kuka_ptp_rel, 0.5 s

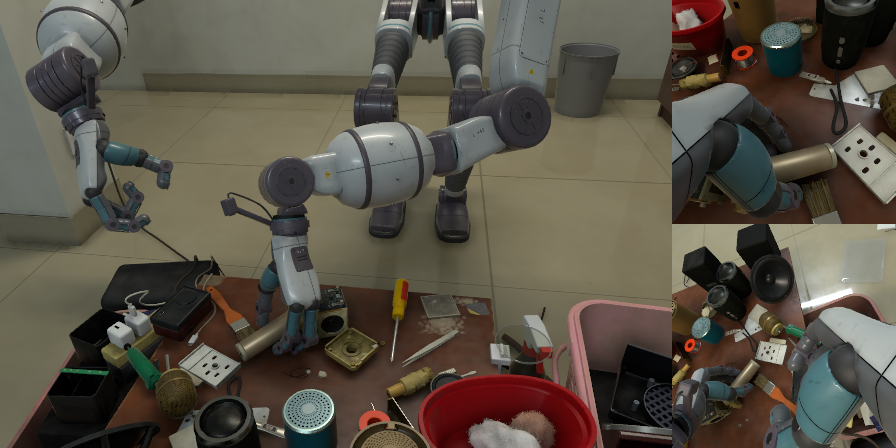R joints 70 73 -40 96 99 -49 46, 731 -405 230, -18 77 -62, 82 -23 -52, 31, tips 24 23 134, 24 94 137, 9 54 92. L joints 80 -2 -62 73 0 -84 117, 790 -213 29, 10 -38 -92, -65 -73 23, 42, tips 21 -26 153, 30 -89 154, 6 -89 153. Torso joints 91. Camera 1415 36 648, -83 -18 -53, -18 98 -4

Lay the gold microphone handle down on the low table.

R: PTP_REL {A1 -0.02, A2 0.12, A3 0.05, A4 0.12, A5 0.05, A6 0.04, A7 0.04}
R: GRIP(30.8)
L: PTP_REL {A1 0.21, A2 5.61, A3 1.90, A4 13.73, A5 2.11, A6 -6.32, A7 -2.17}
L: GRIP(52.1)
L: SET_thumb({thumb_x -0.4, thumb_y 4.5, thumb_z -0.1})
L: SET_index({index_x 0.0, index_y -3.8, index_z 0.0})
L: SET_middle({middle_x 0.0, middle_y 1.5, middle_z 0.0})
